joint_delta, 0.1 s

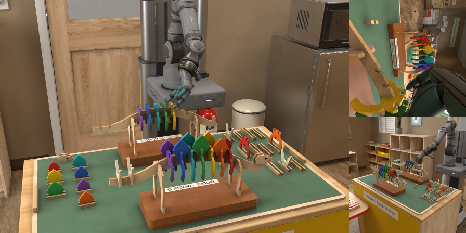R joints -4 1 -11 134 -97 29 63, 446 -151 200, 0 -69 -73, 100 0 0, 37, tips 13 5 105, 12 73 106, 5 37 61. Torso joints 498. Base. Camera 1583 -530 653, -87 30 -39, 32 95 0

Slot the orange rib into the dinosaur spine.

R489474512480605515398501t500500500i500500500m500500500 B500500500
